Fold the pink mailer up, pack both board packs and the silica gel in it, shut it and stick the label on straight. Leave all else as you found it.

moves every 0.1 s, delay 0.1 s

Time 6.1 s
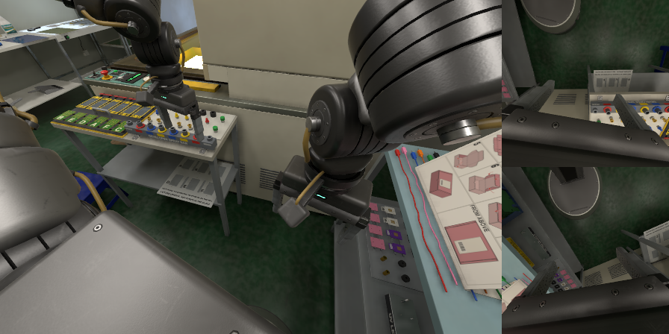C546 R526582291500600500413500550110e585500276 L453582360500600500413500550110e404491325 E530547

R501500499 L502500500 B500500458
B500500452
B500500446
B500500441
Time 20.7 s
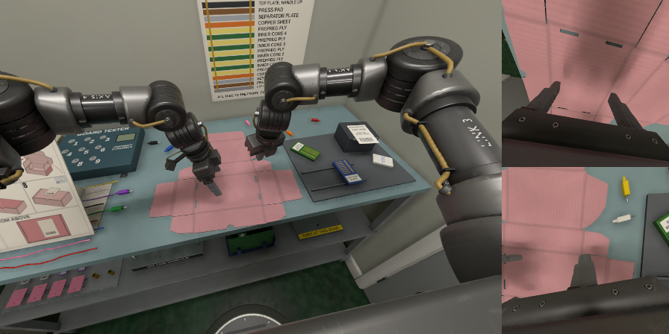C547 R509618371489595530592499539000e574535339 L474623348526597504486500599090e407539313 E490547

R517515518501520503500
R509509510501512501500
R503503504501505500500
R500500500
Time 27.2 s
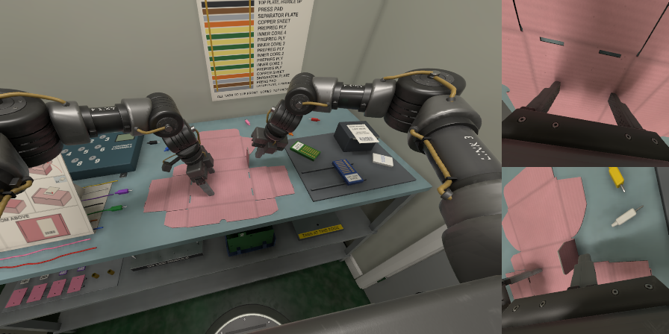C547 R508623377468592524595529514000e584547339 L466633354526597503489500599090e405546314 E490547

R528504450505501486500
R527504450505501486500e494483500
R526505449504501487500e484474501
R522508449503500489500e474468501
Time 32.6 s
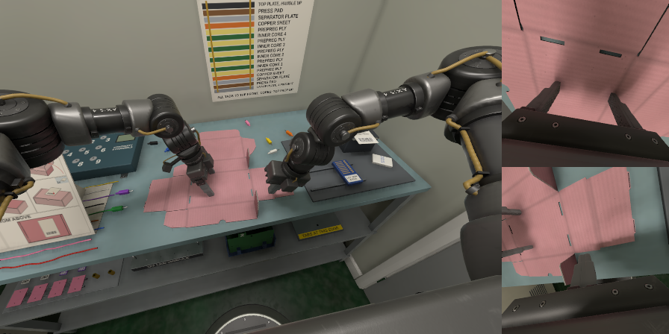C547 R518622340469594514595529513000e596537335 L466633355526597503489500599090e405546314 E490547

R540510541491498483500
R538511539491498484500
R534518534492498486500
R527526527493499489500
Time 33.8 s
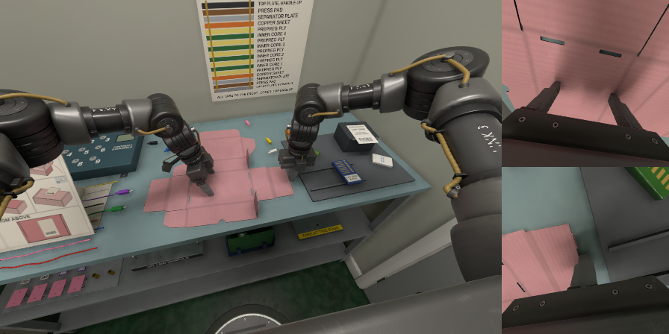C547 R537634360499600497599502514000e587539338 L466633355526597503489500599090e405546314 E490547

R492493501514501511500
R490487500516501513500e533497488
R487482500515502514500e532496487
R485479500514502514500
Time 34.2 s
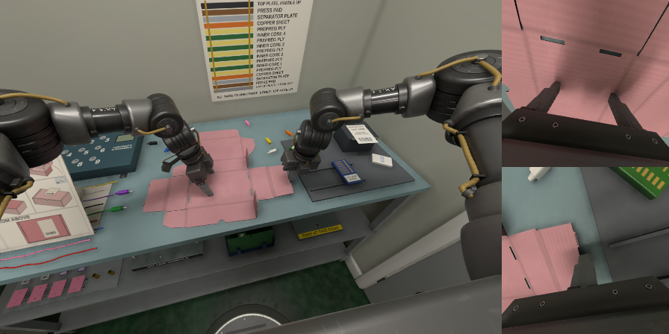C547 R536632360486598516598512514000e597539334 L465633354525597503489500599090e404546314 E490547

R482479499512502512500
R481480499510502510500
R479482499506501507500
R479485499503501504500
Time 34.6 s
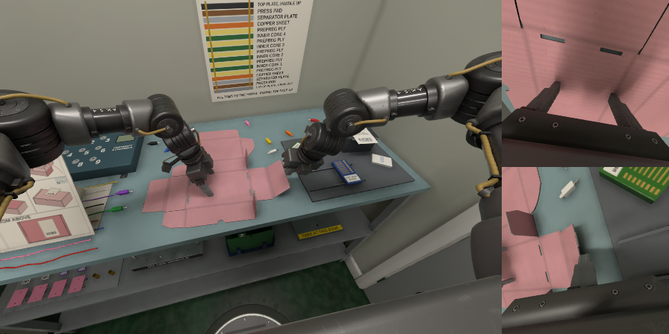C547 R531623359474591532596523513000e605537331 L465634355525597503489500599090e404546314 E490547

R488489500499500501500
R500490502497499500500
R510489503494498500500
R511486503493500500540
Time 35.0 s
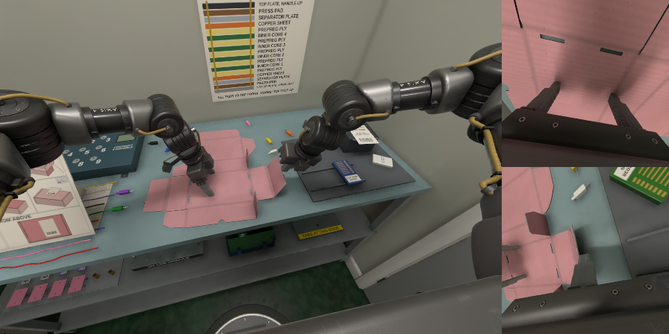C547 R529618359473591531596524514000e604534331 L466634354526597503489500599090e405546314 E490547

R498481502491508501540
R481480500490518502540 L502508500
R467486499488526503540e462483512 L502500500
R462496498487530503540 L500491501500501500460
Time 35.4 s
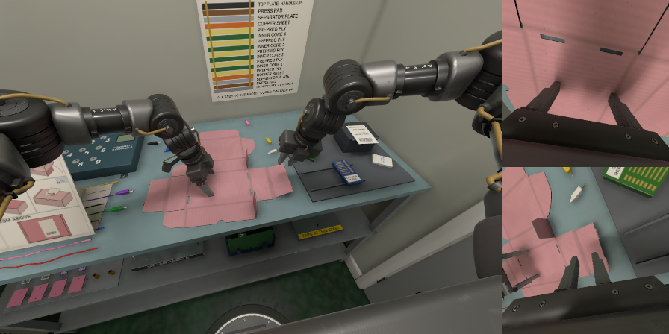C547 R526611359475594523596527496032e602530330 L466634354525597503489500599090e405546314 E490547

R461501497486531503540 L493480503503508502460
R461502495486532503537 L483474506506517506460
R461501495486532504500 L473481508508526509460e501471496
R460502495486532504500 L468492510508530511460
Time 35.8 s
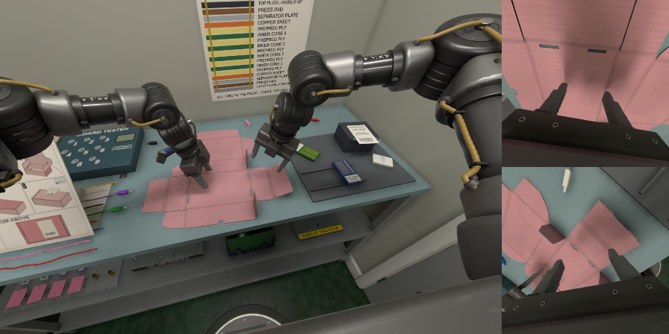C547 R511611357479597515584525452089e585527335 L462626355521598504504495600059e404540312 E490547

R460502496486532503500 L466499512509532511460
R459502497486532503500 L467501512509532511463
R459502496486532504500 L466501512509532511500
R459504495486531504500e467513504 L466500511510532512500
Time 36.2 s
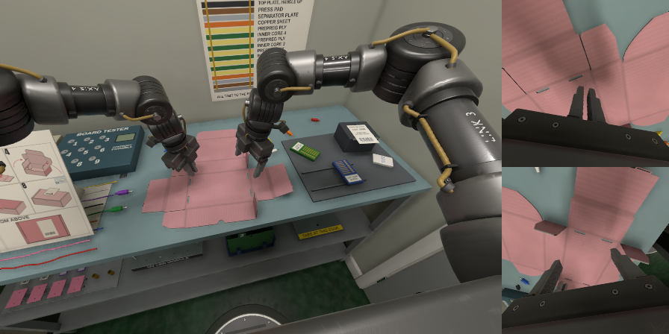C547 R495611355479598505553516417090e570530338 L449625360509599509547487587001e405532311 E490547

R462515496487530503500e468518503 L467500512510532512500
R466529497488527503500 L468500512510533512500
R478547498492517502500 L468500513509532511500e485497493
R490554499497508501500 L469499513509532511500e481499492
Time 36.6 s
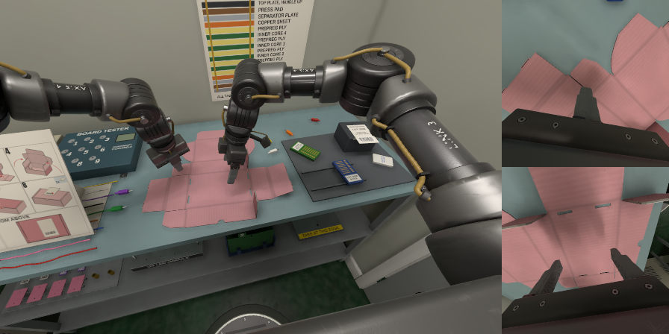C547 R481618354475597496517501401090e557537340 L435625365500598521582488556000e402528309 E490547

R499545500 L471500512508529510500e478505492
R500529499 L474500510508526510500e476510491
R501514500 L482499507506519507500e481510493
R500510499 L489500503504512504500e487508495
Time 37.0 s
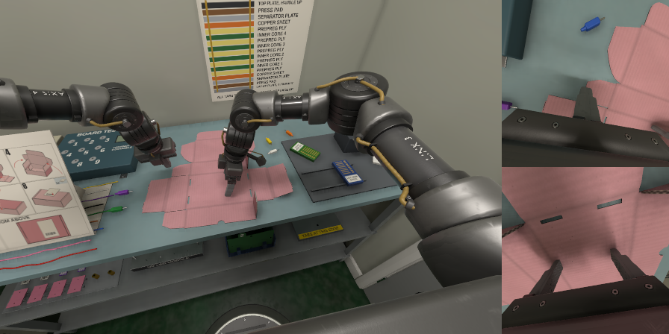C547 R479633354474597497513500401090e553550341 L424625369497595532598496521000e393530306 E490547

Le494504498
L499502502
hold
hold
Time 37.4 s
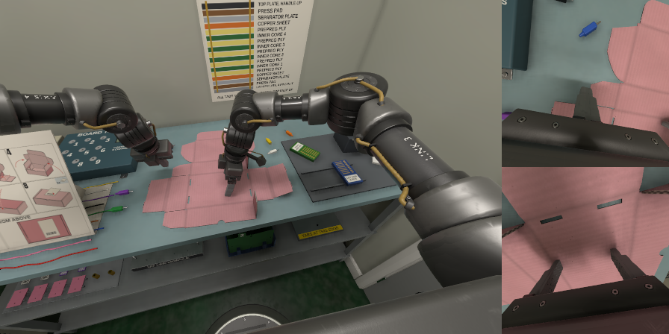C547 R479634354474597497513500401090e553550341 L423625370497594534599498514000e390532305 E490547

hold
hold
R500510499
L499501503
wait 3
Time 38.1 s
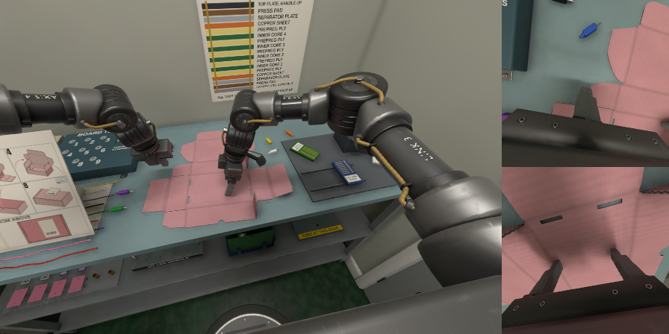C547 R479633355474597497513500401090e553550341 L423625371497594534599498514000e390532305 E490547

L498513500
L497524500
L497526500
L499518502
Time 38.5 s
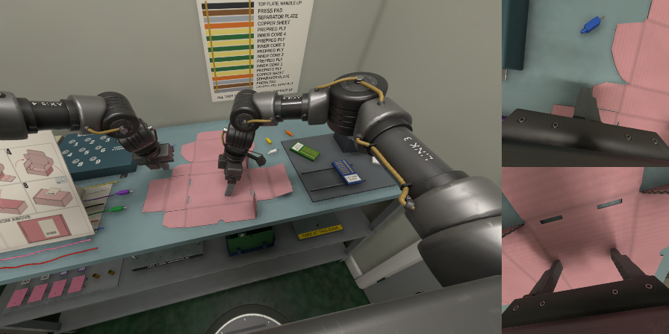C547 R479633354474597497513500401090e554550341 L422632370497594534599498514000e390537306 E490547

L502510502
L505505502
L507502502
L507501502
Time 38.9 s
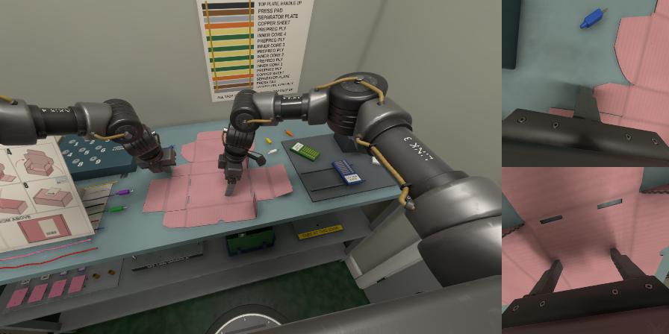C547 R479633355474597497513500401090e554550341 L423634371497594534599498514000e390538306 E490547

L506498502
L503493502499500499500
L504489502499501492500
L506487503499501485500
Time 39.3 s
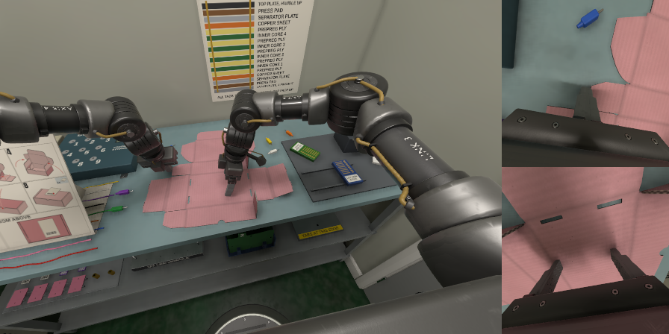C547 R479633354475597497513500401090e554550341 L424632371497594534599498514000e392537307 E490547

L509486503499501480500
L512486503498501480500
L517488504498501481500
L524490505499501483500
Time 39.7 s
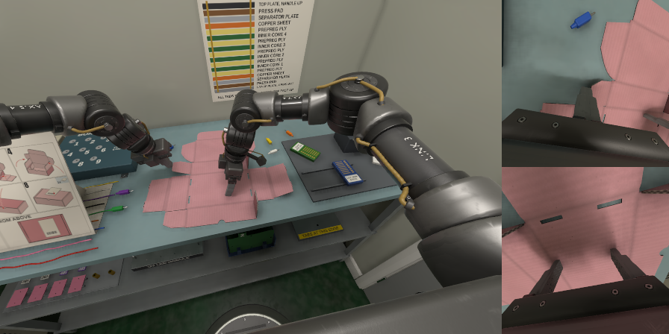C547 R480633355475597497513500401090e554550341 L427627371520593532596475514000e383538302 E490547

L533493506500501489500
L538495507
L537498507
L533504506e521500513
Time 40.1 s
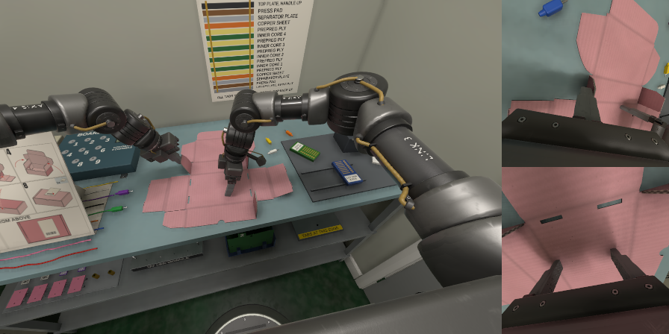C547 R479633354474597497513500401090e553550341 L439623373532590531592463513000e383540302 E490547

L527512505499500499500
L522517505
L516521504
L512522503
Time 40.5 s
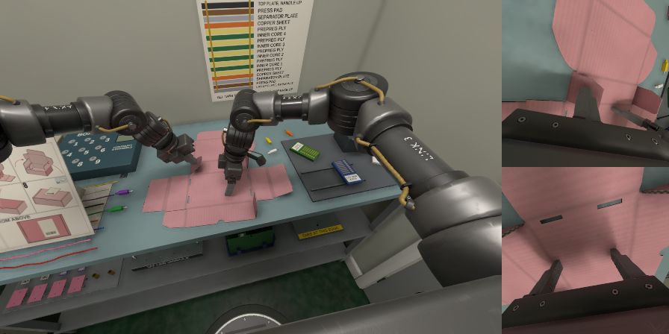C547 R479633354474597497513500401090e553550341 L449627374532590531592463513000e390542307 E490547

L506519502
L503514502
L501510502
L499507502
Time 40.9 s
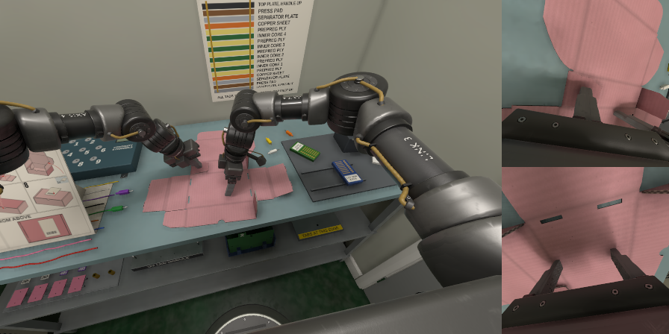C547 R479633355474597497513500401090e554550342 L452632375532589531592462513000e393546309 E490547

L494494501
L486481500
L476475501
R500510499500499500500 L470479503
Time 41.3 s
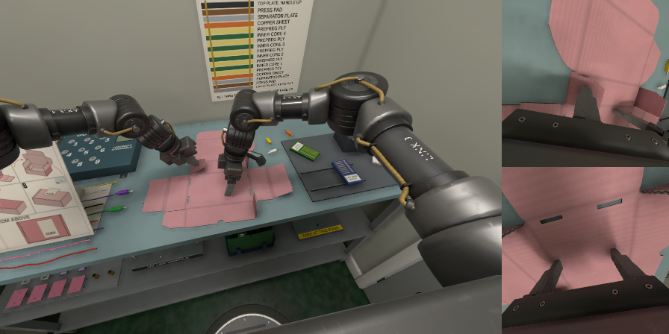C547 R479633354474597497513500401090e553550341 L448627374532590531592463513000e391544307 E490547

L468491508
L469499508500500501500
L476503488501500506500e487490490
L482503463501500511500
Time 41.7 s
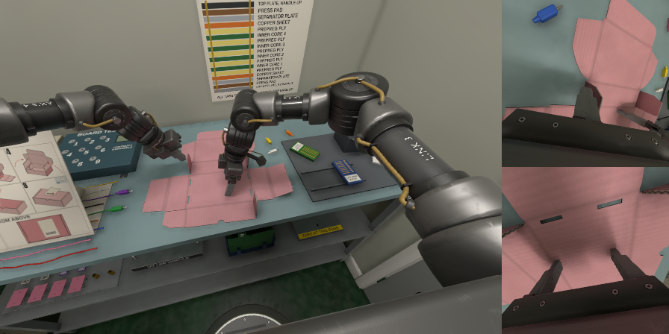C547 R479633354474596497513500401090e554550341 L437624376531590531592463513000e386541304 E490547

L487502447501499514500
L488503444501499514500
L488504445501499514500
L488504445500500514500e497483493
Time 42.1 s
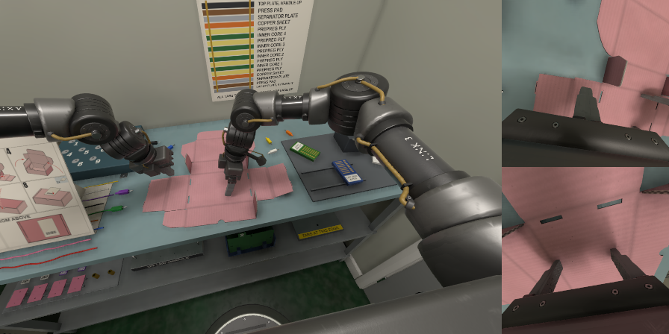C547 R479633355474597497513500401090e554550341 L431624356514593533597480513000e379534298 E490547

L489505445500500513500
L492508445500499512500
L497516446500499508500
L502522451
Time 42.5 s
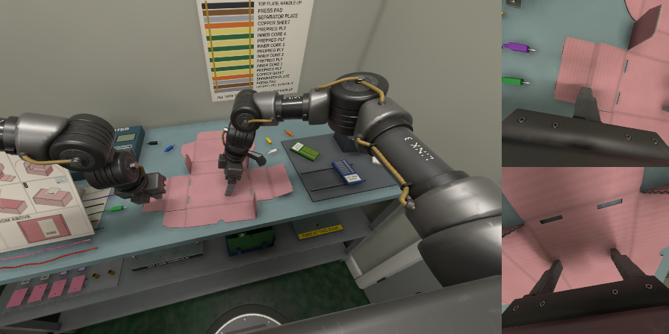C547 R479633355474597497513500401090e554550341 L428626333498594535599497514000e378529296 E490547

L503522469
L502517487e504510506
L503510499e507504506
L506504502
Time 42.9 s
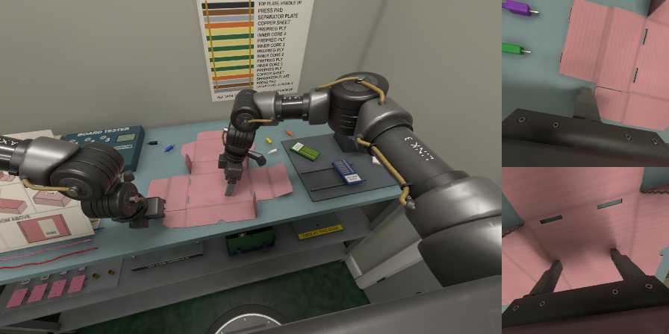C547 R479633354474597497513500401090e554550341 L429634322497594534599498514000e380533299 E490547

L509502503
L508501503
L506498503
L504493503500500498500
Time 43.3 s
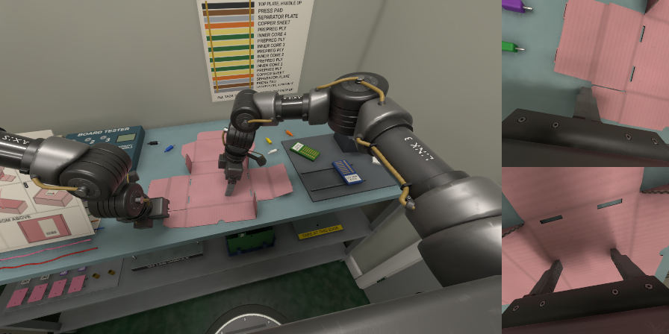C547 R479633355474597497513500401090e554550341 L431634322496594534599499514000e383533301 E490547

L505489503499501492500
L507487503499501485500
L509487504498501480500
L512487505499501478500
